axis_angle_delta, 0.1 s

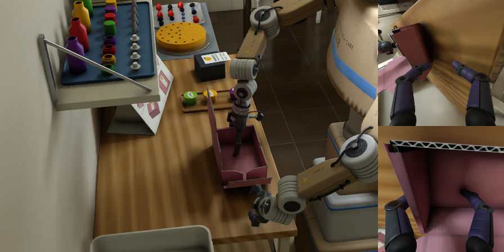R 437 -82 18, 19 1 -98, -3 100 0, 80, tips 0 -48 146, 0 48 146. L 431 269 61, 16 -77 -62, 18 64 -75, 45, tips 0 31 146, 0 -30 146. Base. Camera 660 1454 1237, -4 -81 -59, -99 9 -6

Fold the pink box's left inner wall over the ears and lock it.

right position: -0.1 0.0 -0.9; rotation: -0.98 -0.11 -0.18 1.9; gripper: 9.6; thumb: 0.0 -0.1 0.1; index: 0.0 1.6 0.0
left position: 0.1 -1.8 0.3; rotation: 0.19 0.90 0.39 0.1; gripper: 4.5; thumb: 0.0 0.0 0.0; index: 0.0 0.0 0.0
